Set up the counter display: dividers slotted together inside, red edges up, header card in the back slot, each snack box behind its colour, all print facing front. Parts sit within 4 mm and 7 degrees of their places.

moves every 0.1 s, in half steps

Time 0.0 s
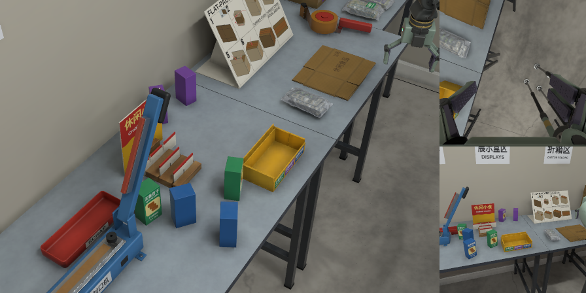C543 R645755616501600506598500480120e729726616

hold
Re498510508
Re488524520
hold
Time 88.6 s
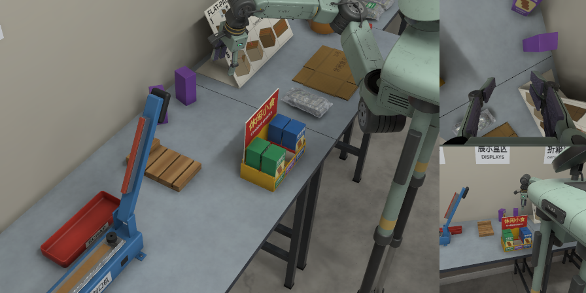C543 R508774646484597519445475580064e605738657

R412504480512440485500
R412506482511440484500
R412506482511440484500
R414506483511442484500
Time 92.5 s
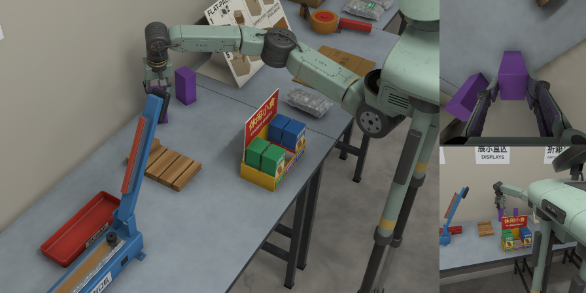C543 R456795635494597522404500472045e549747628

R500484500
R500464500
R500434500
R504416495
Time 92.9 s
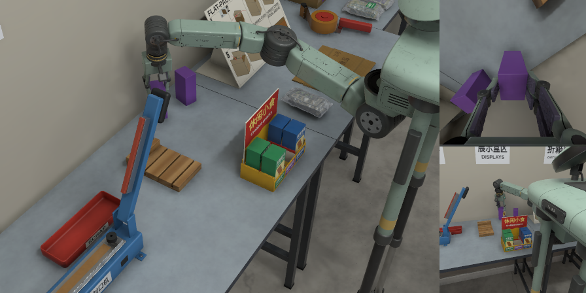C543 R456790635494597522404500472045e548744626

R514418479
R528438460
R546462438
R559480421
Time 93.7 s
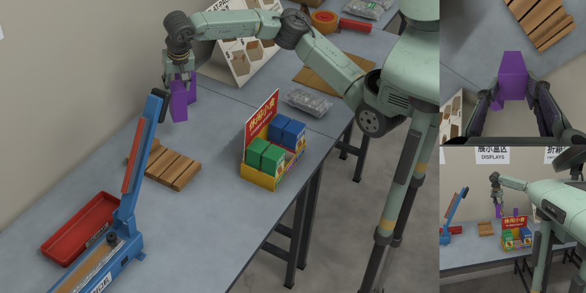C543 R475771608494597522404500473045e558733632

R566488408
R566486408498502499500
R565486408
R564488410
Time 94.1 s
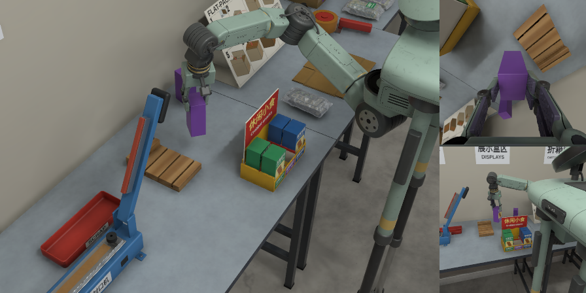C543 R489768588493597522404499473045e560729632

R564488410
R565486408
R565486408
R565488408499502498500
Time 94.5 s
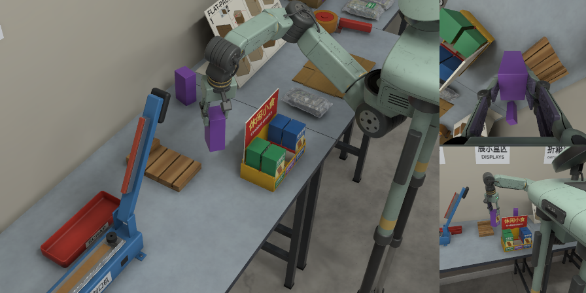C543 R503765569493597522404500474045e559725627

R563488414499504498500
R562486424498506499500
R560486440498508499500
R558486456498512499500
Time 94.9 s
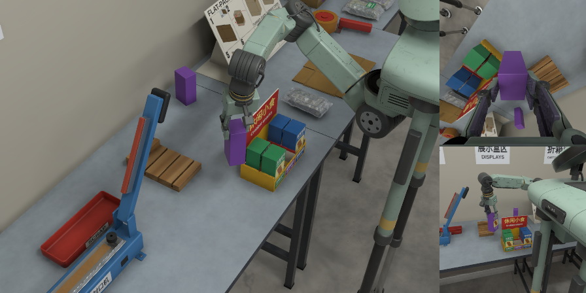C543 R517762553494597522403500477045e557719620

R556486478498518499500
R553484496496524499500
R550482514496528499500
R550482530499532498500e525502532
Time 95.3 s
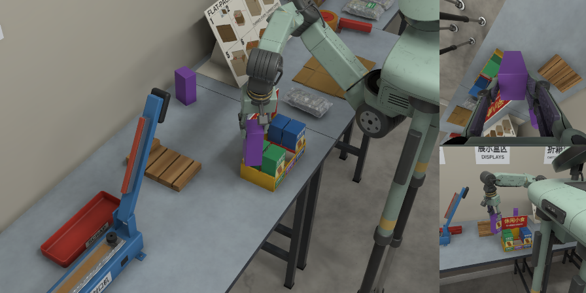C543 R528759551498598521400499494045e561715621

R549482542501536498500e521518539
R545484548500536500500e532510542
R545484549500538500500
R546482550501538498500
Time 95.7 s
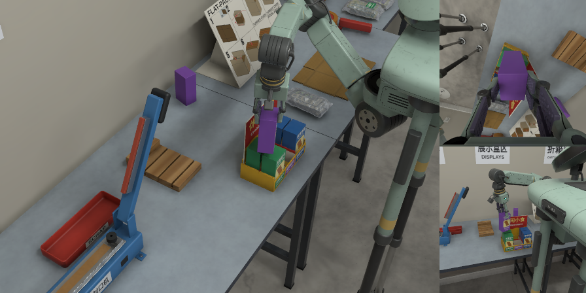C543 R538756559502598521401499517045e569716630

R546482550501538498500
R546482550502536499500
R542488545502532499500
R537500539502530499500
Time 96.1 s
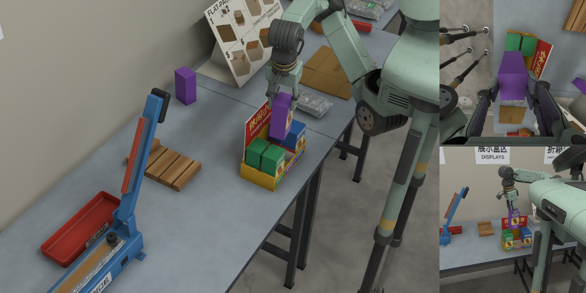C543 R548752570508598520410499543045e582714638

R526524528502522499500
R513544514501510498500
R503544505501504498500
R499532502
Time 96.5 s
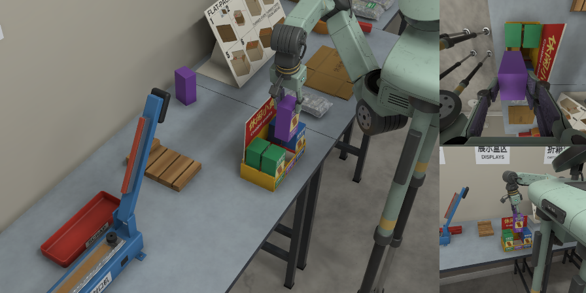C543 R552760575512597519417500555045e586717642

R500514500
hold
R500500500
hold
R500502500
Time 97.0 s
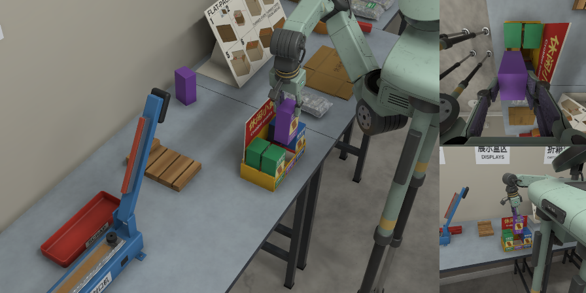C543 R552762575512597519417499555045e586717642

R499520502500498500500
R501540504
R499558504
R499566502
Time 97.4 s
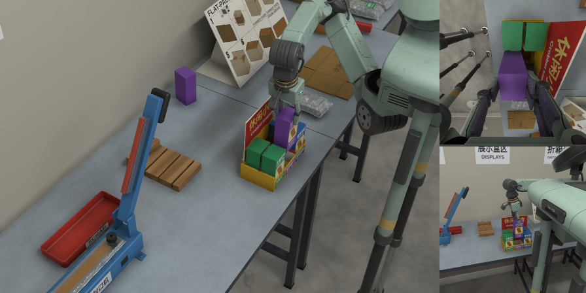C543 R552772576512597519416499555045e585721644

R500562500
R500550500
R500544500
R500544500
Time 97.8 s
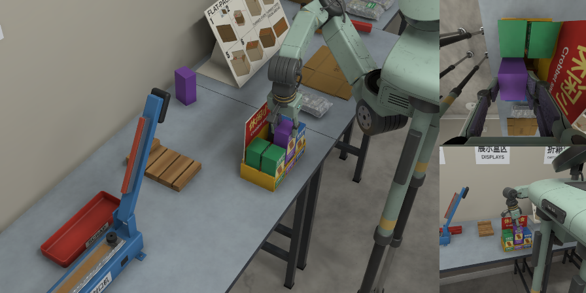C543 R552783576512597520416499555045e584725645

R500550500
R500552500
R500540500
R500524500
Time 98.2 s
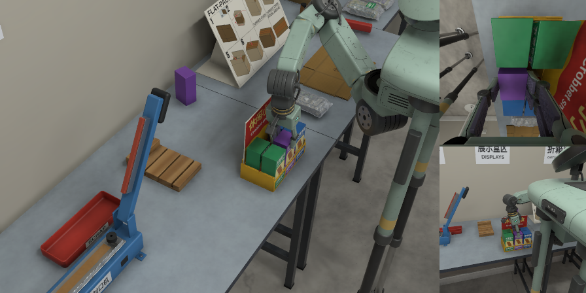C543 R552793576512597520416499555045e582728646

R501510498
R500502500
R500500500
hold
R500500500500498500508
hold
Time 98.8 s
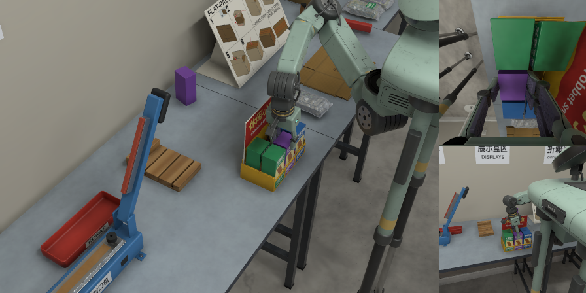C543 R552794576512597520416499554045e581729646

R500500500500500500500
hold
hold
hold
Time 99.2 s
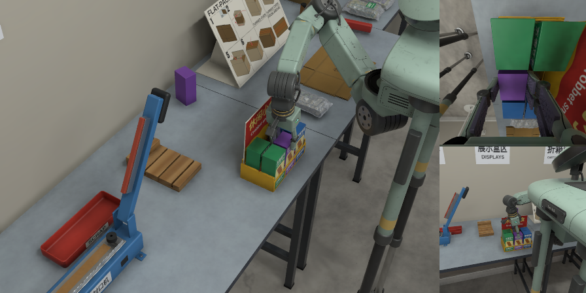C543 R552794576512597520416499554049e581729646

hold
hold
hold
hold
R500486500
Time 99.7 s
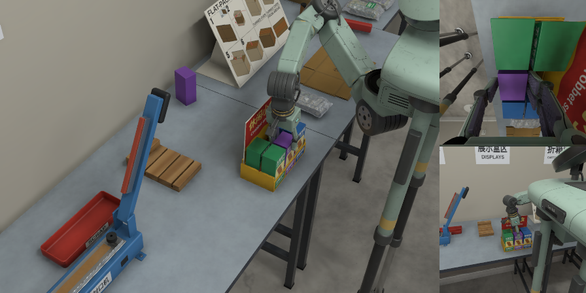C543 R552794576512597520416499554053e581729646

R500466500
R500442500
R500420500
R500408500
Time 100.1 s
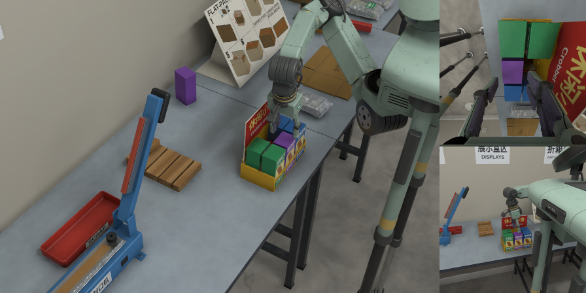C543 R552779576512597519416499554053e584725645

R497412503499500502500
R489424511498500508500
R480438519496500515525
R467456530494500523500
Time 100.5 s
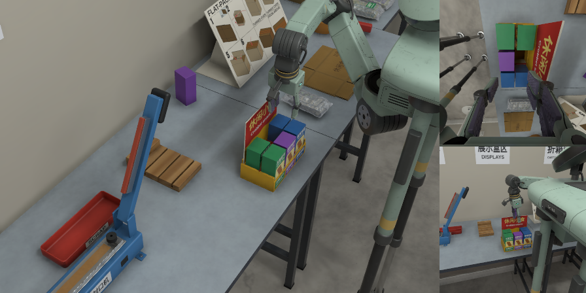C543 R549764579503599517416493554055e589721646

R456468540492500531500
R452476545491500533500
R454482546490500528500
R449488550492502523500e537534525
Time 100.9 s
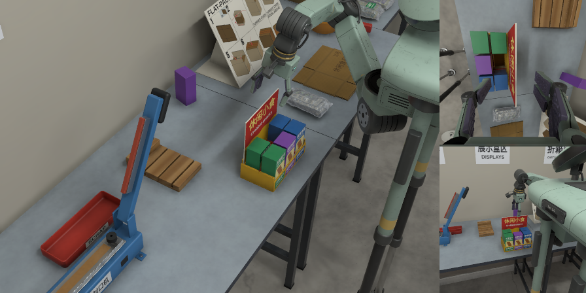C543 R539759588481598509419479556078e597729652

R447494556493504517500e545514516
R443502563495504511500e536512512
R440510567495506505500
R437518572494508498500
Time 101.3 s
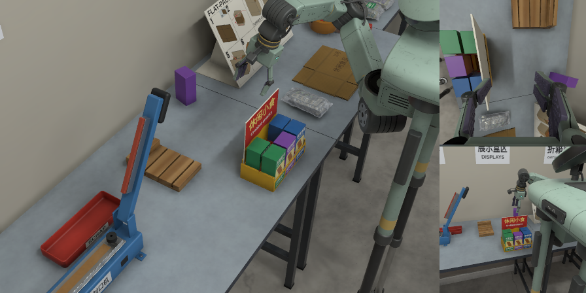C543 R527760602476597505423477560078e603733655

R433522577495508495500
R435524578498508493500
R435526578498508491500
R433526577498508491500
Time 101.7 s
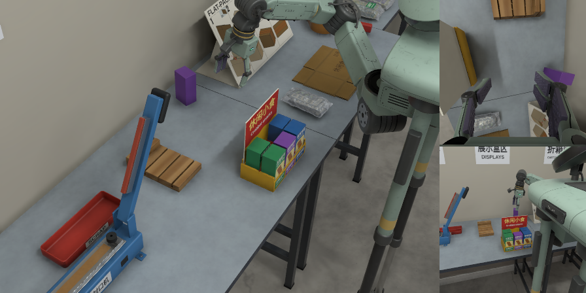C543 R512765620482598504426484565078e599737656

R433526579498508491500
R436526576498508491500
R435526578498510491500
R433524577498510493500
